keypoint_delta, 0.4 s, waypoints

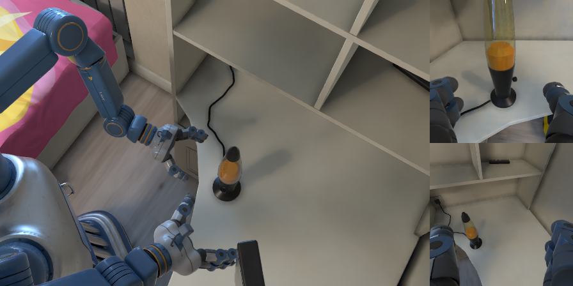R 26 1049 242, 73 44 53, 59 0 -81, 115, tips 0 -72 116, 15 70 117, -15 70 117. L -12 1400 533, 90 27 -35, -37 0 -93, 103, tips 0 64 116, 15 -62 117, -15 -62 117. Camera 1557, 4 93 38, 100 -4 0

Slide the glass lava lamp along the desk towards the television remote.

R500500500 L516513489501502500501503509t500500500i500500500m500500500
